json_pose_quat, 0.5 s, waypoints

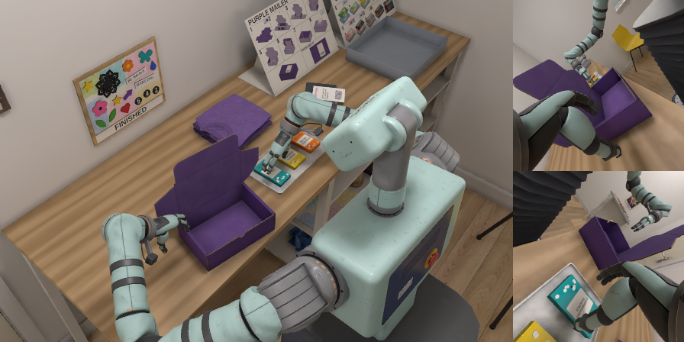R 495 -215 867, 17 2 -99, -8 100 0, 71, tips 13 -3 104, 18 81 105, 4 81 105. L 458 210 931, 2 -18 -98, -7 98 -18, 64, tips 12 -1 104, 18 -77 106, 3 -77 106. Base. Camera -201 601 1974, 47 -49 -73, -72 -69 0
{"right": {"position": [0.495, -0.215, 0.867], "rotation": [0.083, -0.040, 0.996, 0.005], "gripper": 0.071, "thumb": [0.013, -0.003, 0.104], "index": [0.018, 0.081, 0.105], "middle": [0.004, 0.081, 0.105]}, "left": {"position": [0.458, 0.210, 0.931], "rotation": [0.005, -0.034, 0.996, -0.088], "gripper": 0.064, "thumb": [0.012, -0.001, 0.104], "index": [0.018, -0.077, 0.106], "middle": [0.003, -0.077, 0.106]}, "base": [0.000, 0.000, 0.000]}

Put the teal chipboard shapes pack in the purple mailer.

{"right": {"position": [0.506, -0.214, 0.817], "rotation": [0.087, -0.037, 0.996, 0.003], "thumb": [0.013, -0.002, 0.104]}, "left": {"position": [0.459, 0.210, 0.931]}}
